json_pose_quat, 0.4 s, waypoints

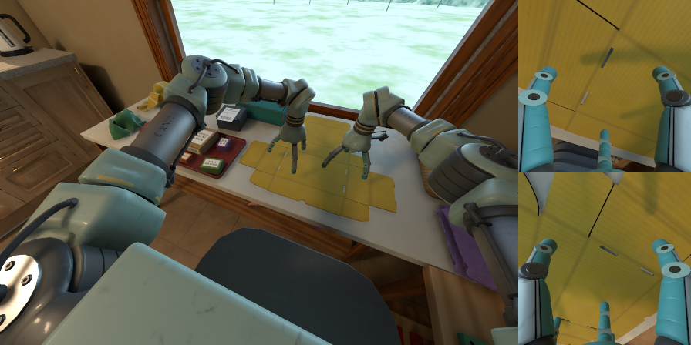R 654 -90 45, 0 0 -100, -100 1 0, 142, tips 0 -82 147, 71 41 147, -71 41 147. L 609 120 47, 0 0 -100, 86 -52 0, 142, tips 0 82 147, 71 -41 147, -71 -41 147. Base. Head 23 49. Camera 101 32 521, 60 26 -75, 39 -92 0
{"right": {"position": [0.654, -0.090, 0.045], "rotation": [0.001, 0.705, -0.710, -0.001], "gripper": 0.142, "thumb": [0.000, -0.082, 0.147], "index": [0.071, 0.041, 0.147], "middle": [-0.071, 0.041, 0.147]}, "left": {"position": [0.609, 0.120, 0.047], "rotation": [0.002, 0.870, 0.492, -0.002], "gripper": 0.142, "thumb": [0.000, 0.082, 0.147], "index": [0.071, -0.041, 0.147], "middle": [-0.071, -0.041, 0.147]}, "base": [0.000, 0.000, 0.000], "head": [0.401, 0.848]}

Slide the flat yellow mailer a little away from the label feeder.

{"right": {"position": [0.656, -0.086, 0.036], "rotation": [0.000, 0.704, -0.710, -0.001]}, "left": {"position": [0.612, 0.123, 0.035], "rotation": [0.002, 0.869, 0.494, -0.001]}, "head": [0.400, 0.848]}
